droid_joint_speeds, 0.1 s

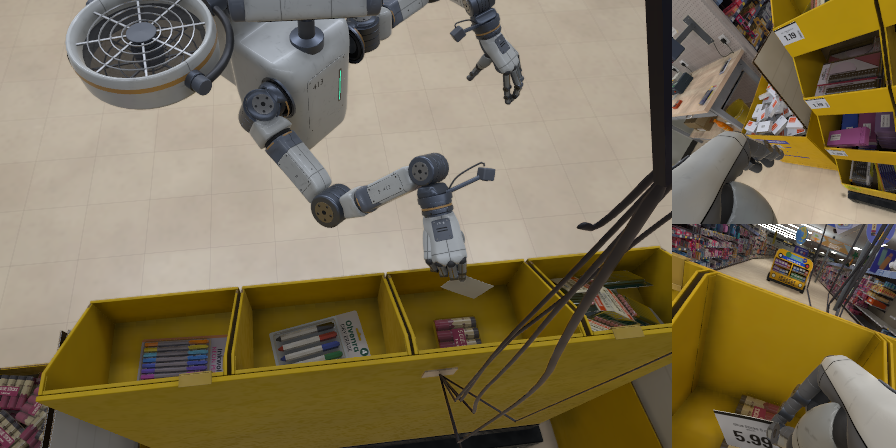R joints 64 7 -22 83 -13 -102 60, 624 -190 424, 42 1 -91, 60 -75 27, 0, tips 17 40 124, 17 50 125, 6 45 63, -10 42 56, -22 42 51. L joints 98 88 -69 123 86 -84 34, 385 308 408, 0 0 -100, -100 1 0, 96, tips 15 12 123, 21 -106 124, 4 -106 125, -13 -107 122, -28 -104 102. Torso joints 646. Camera 708 -672 1323, -33 39 -86, 75 66 1

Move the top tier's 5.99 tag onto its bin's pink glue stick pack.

[0.03, 0.06, 0.30, -0.36, 0.24, 0.04, -0.07, 1.00, 0.000, 0.000, 0.000, 0.000, 0.000, 0.000, 0.000, 0.000, 0.000, 0.000, 0.000, 0.000, 0.000, 0.000, 0.000, 0.00, -0.01, 0.00, 0.00, 0.00, 0.00, 0.01, 0.00, 0.000, 0.000, 0.000, 0.000, 0.000, 0.000, 0.000, 0.000, 0.000, 0.000, 0.000, 0.000, 0.000, 0.000, 0.000, 0.000]
